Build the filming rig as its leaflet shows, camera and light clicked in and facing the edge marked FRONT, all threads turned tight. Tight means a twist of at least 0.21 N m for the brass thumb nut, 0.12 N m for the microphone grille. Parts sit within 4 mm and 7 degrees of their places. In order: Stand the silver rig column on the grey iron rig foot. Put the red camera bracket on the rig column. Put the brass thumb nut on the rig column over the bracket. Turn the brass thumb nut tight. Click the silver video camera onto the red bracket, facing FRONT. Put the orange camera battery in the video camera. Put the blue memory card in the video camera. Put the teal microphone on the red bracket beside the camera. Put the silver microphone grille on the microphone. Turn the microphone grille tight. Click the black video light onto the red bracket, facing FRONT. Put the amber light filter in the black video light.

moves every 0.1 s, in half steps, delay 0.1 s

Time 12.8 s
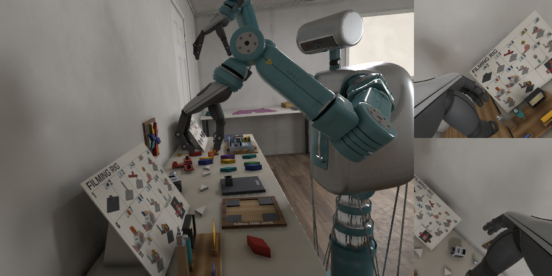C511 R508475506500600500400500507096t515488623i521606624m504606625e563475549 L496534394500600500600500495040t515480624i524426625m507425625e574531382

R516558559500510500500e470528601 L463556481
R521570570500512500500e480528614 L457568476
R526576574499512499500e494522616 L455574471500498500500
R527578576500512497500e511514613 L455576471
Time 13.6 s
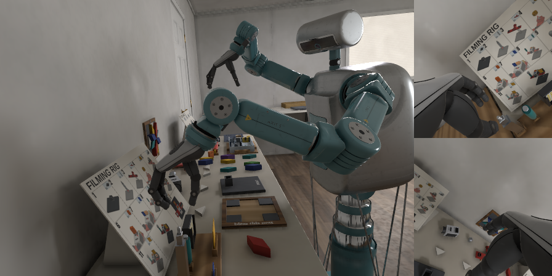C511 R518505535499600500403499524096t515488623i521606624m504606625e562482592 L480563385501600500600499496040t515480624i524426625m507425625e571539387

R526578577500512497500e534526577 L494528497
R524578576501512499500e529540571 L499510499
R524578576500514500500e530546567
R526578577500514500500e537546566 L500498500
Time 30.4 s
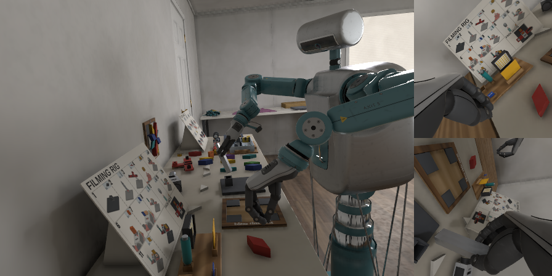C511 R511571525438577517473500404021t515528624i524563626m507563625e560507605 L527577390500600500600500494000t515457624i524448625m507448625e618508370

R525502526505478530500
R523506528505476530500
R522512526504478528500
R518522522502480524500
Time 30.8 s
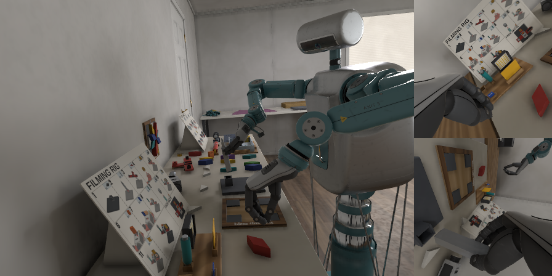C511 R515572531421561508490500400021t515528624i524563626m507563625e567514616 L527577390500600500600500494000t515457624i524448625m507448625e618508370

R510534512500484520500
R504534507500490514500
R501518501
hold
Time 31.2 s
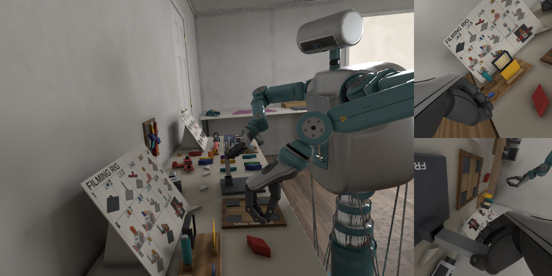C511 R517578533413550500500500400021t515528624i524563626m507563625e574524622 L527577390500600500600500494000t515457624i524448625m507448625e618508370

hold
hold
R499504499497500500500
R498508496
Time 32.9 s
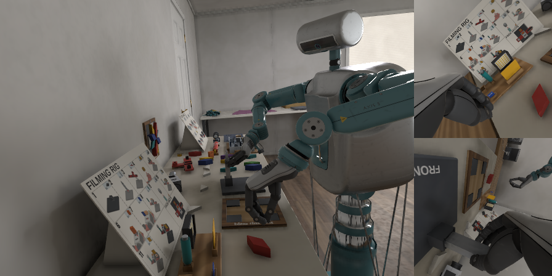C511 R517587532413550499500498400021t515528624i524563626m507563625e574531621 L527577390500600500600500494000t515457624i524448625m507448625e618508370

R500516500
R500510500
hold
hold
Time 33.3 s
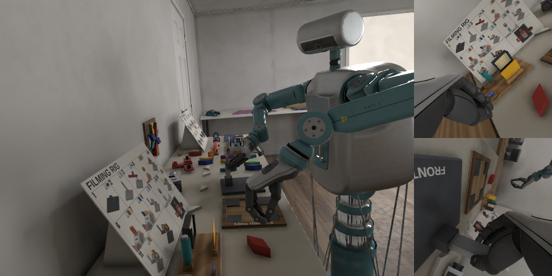C511 R517589532413549499500498400021t514528624i524563626m506563625e574534621 L527577390500600500600500494000t515457624i524448625m507448625e618508370

R499504501t502517495i499490497m500493497
R499500501t501506499i500497499m500497499
Rt500499500i500501500m500501500
R503500500t500499500i500501500m500501500
R514492500500498500500t500499500i500502500m500502500
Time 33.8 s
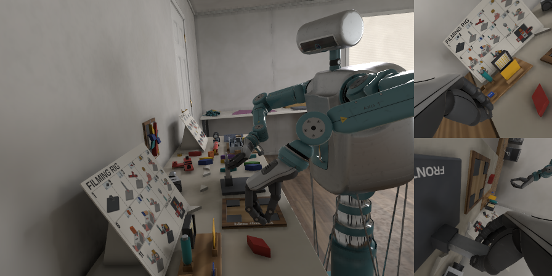C511 R517589532413550499500498400023t514526624i524564626m507564625e574533621 L527577390500600500600500494000t515457624i524448625m507448625e618508370

R527484501t500498500i500502500m500502500
R535480501t500495500i499507500m500505500
R534480502t501493500i500509500m500508500e507486507
R520486500t501495500
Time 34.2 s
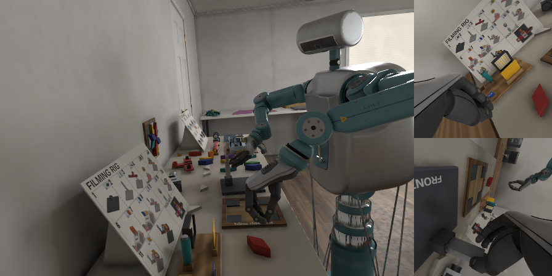C511 R522586532413550498501498400029t514524624i524567626m507567625e576532622 L527577390500600500600500494000t515457624i524448625m507448625e618508370

R506496500t501498500
hold
hold
R500500500500502500500
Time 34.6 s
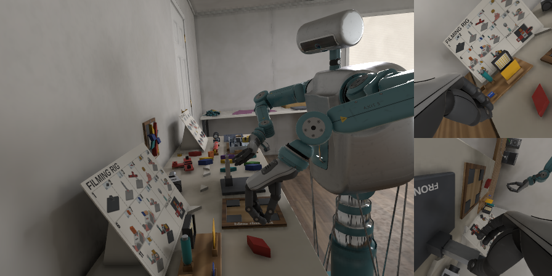C511 R524584532413550498501498400040t515519624i524574626m507574625e576531623 L527577390500600500600500494000t515457624i524448625m507448625e618508370

R501492496500502497500 L496502507500504500500t500499499i499501499m499500500
R503474489501506493500 L486506526500510500500t500506501i500494501m500494501
R502464474501512490500 L477508547500518500500t500516501i502485501m500484501
R503474453501520484500 L466512567500528500500t500520500i501482500m500481500
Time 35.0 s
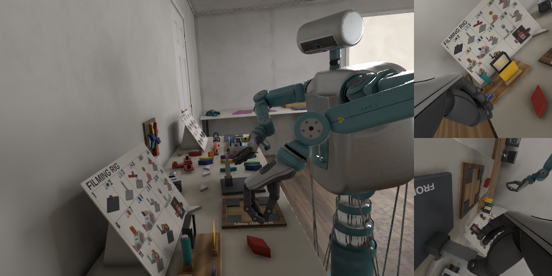C511 R525582531415552500499498400040t515519624i524574626m507574625e574529622 L526577393500600500600500490000t515458624i524447625m506447625e616509370

R508486439500528480500 L458516582501532499500t500515500i499486499
R510490438497532477500e430500408 L454518589501534499500
R509488447495532479500e443496415 L454518592500536500500i499497500
R503480467495532479500 L456516593499538501500
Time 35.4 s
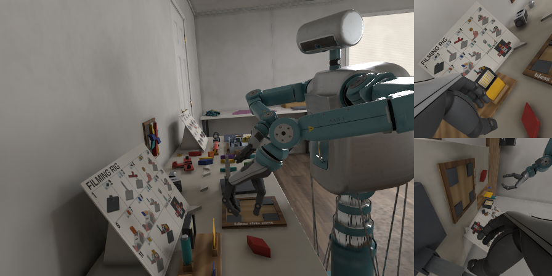C511 R526578520424563515480499402040t515519624i524574626m507574625e561527607 L517580409501600500595499468033t515477625i524429625m506429625e604519370

R501474487492532479500 L456516593501536501500
R497468509490532479500 L456516593501536501500
R495462526490532479500 L454516592500536500500
R491458541491532480500 L453516593500536500500e418538549
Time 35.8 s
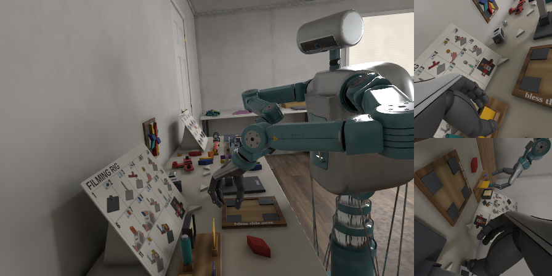C511 R527574517438574526460499408040t515519624i524574626m507574625e555525597 L509584427500600500585500447035t515478625i524428625m506428625e587531376

R489454553490530482500 L454516592500536500500
R489452561487530482500 L456516593500536500500
R489450567485532483500e532466550 L456516593501536501500
R490450568485532483500 L454516592500536503500
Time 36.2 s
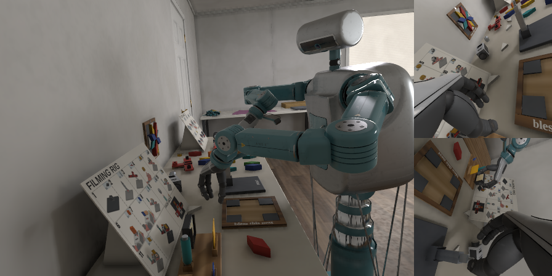C511 R526564528458585532437499422040t515519624i524574626m507574625e559519605 L498587449501600500565499424035t515478625i524428625m506428625e570539388

R489450567485532483500 L455516590499536501500
R487450568484532485500 L457518589500536500500
R487452568483532486500 L457522586501534501500
R490452568481532488500 L459526580501532501500
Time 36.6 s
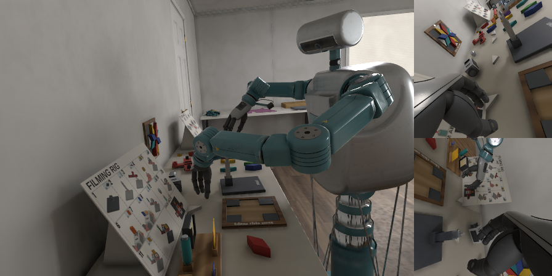C511 R525555541475592531422500437040t515519624i524574626m507574625e567513616 L490591466501600500545500411035t515478625i524428625m506428625e555543406

R490458565481532488500 L466532567499528501500
R487468560480532489500 L477536547499520501500
R486484550480532492500 L486534526499512501500
R485508536480532492500 L493520510
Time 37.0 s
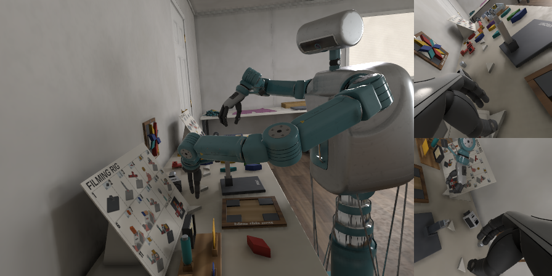C511 R523545556491598519408500460040t515519624i524574626m507574625e576511624 L482598483501600500522500402035t515478625i524428625m506428625e547545427

R483536517481530493500e512516511
R483570495483528495500e496526499
R484586479486522498500
R488578478489516497500
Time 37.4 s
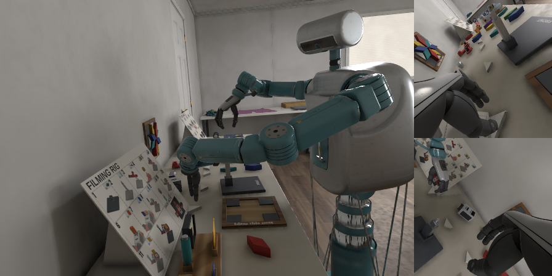C511 R520552560499600506402500481040t515519624i524574626m507574625e578515626 L481600485500600500520500402035t515478625i524428625m506428625e546545430

R493554485492510500500
R498526493
R500506497
R500500500500500500500
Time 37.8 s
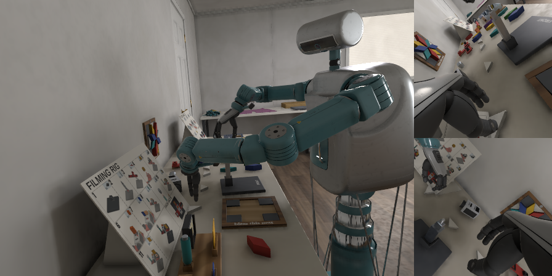C511 R518564556500600500401500490040t515519624i524574626m507574625e576521624 L481600485500600500520500402035t515478625i524428625m506428625e546545430

hold
L500508500
L500524500
L500538500
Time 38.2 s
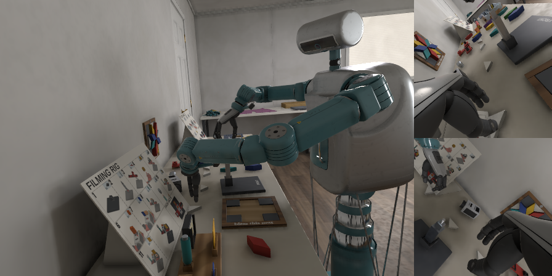C511 R518564556500600500401500490040t515519624i524574626m507574625e576521624 L481601484500600500520500402035t515478625i524428625m506428625e546546430

L500538500
L500534500
L500530500
L500522500
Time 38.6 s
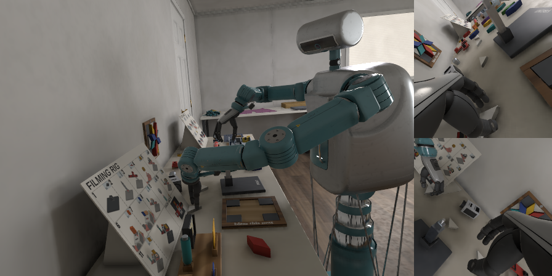C511 R518564556500600500401500490040t515519624i524574626m507574625e576521624 L481609485500600500520500402035t515478625i524428625m506428625e547548433

hold
hold
hold
L500502500t500494500i500505500m500504500
Lt500493500
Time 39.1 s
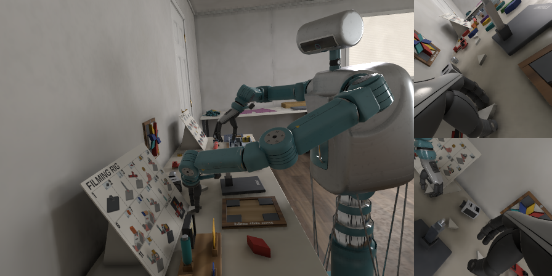C511 R518564556500600500401500490040t515519624i524574626m507574625e576521624 L481611485500600500520500402035t515478625i524428625m506428625e547549434

Li500505500m500504500
Lt500494500i500505500m500504500
Lt500495500i500505500m500504500
Lt500495500i500505500m500504501
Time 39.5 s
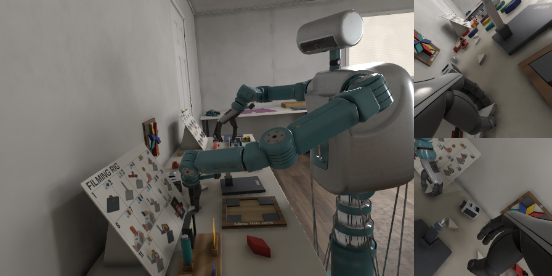C511 R518564556500600500401500490040t515519624i524574626m507574625e576521624 L481611484500600499520499402022t515471625i524435626m506434625e547549435

Lt500494499i500505500m500505500
Lt500499499i500505500m500499500
Li500506500
Lt500494499i500501499m500503499
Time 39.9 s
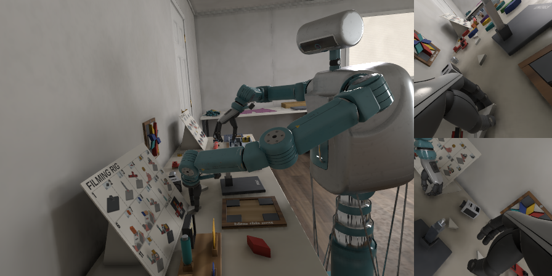C511 R518564556500600500401500490040t515519624i524574626m507574625e576521624 L481611485500600500520500402018t515470625i524440626m506435626e547549435

Lt501489498i499502499m500506499
Lt501486496i499503498m500507498
L500498500500498500500i499504498
L500492500500494500500t499493498i499505498m500505498
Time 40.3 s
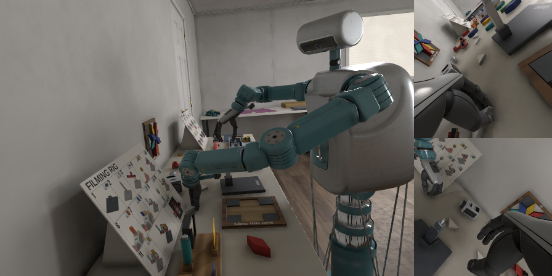C511 R518564556500600500401500490040t515519624i524574626m507574625e576521624 L481611485500600500520500402006t516462623i523443625m507439625e547549434

L503488497500486500500t499497500i500502500
L506492494500478500500t499501501e510500457
L507498493501472501500t499500500
L508498494501468501500t500499500
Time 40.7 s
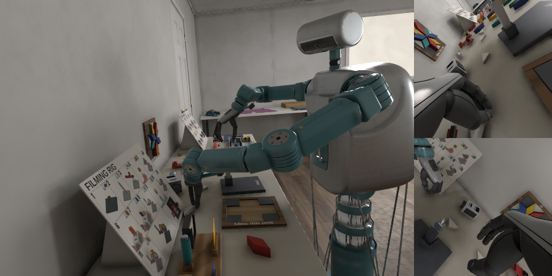C511 R518564556500600500401500489040t515519624i524574626m507574625e576521624 L482610484500600499532499405000t516459623i523445624m507442623e548550429

L510500496501466499500t500499500m500500501
L510500496500464500500t500502502i501501501m500500502
L510502493500464500500t500501502i501502501m500502502
L510500493500466500500t500500502i500503501m500503501
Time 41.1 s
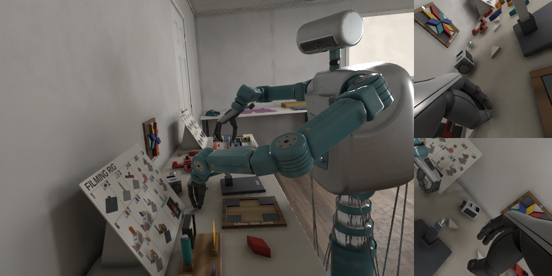C511 R518564556500600500401500490040t515519624i524574626m507574625e576521624 L483610483500600500552500415000t515459623i523446625m507442624e551551420

L508500494501466499500t500497500i500504500m500505500
L507498496501470499500t500497500m500505500
L506500497500484500500t500495499i499503499m500502499
Lt501491497i499504498m499503498
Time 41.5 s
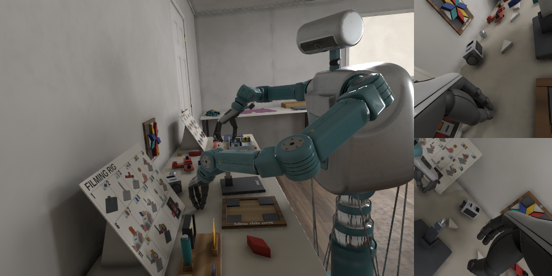C511 R518564556500600500401500490040t515519624i524574626m507574625e576521624 L485609482500600500572500431000t515458625i524449626m507448626e554551415

L500500500t501492497
Lt501496498i499503499m500501499
L500500500m500501500
L500504486
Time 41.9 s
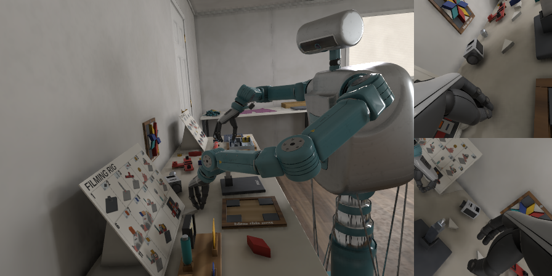C511 R518564556500600500401500490040t515519624i524574626m507574625e576521624 L485610481500600500573500431000t515457624i524449625m506447625e554552415

L499506469
L491506463t501496499
L478504471
L476502482500496500500
